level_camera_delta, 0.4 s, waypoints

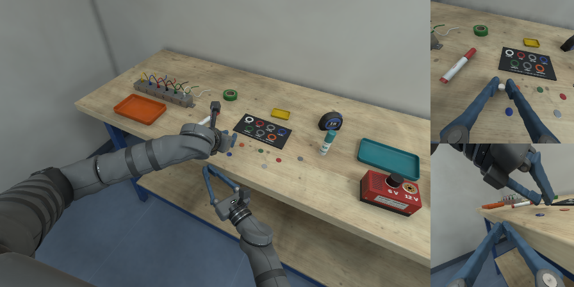R -24 595 448, -54 -10 84, 84 0 54, 0. L 47 545 553, 38 61 70, 88 0 -48, 16. Camera 577, 0 72 69, 100 0 0

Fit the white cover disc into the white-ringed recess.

R500500500500500500500 L560499583496500502499
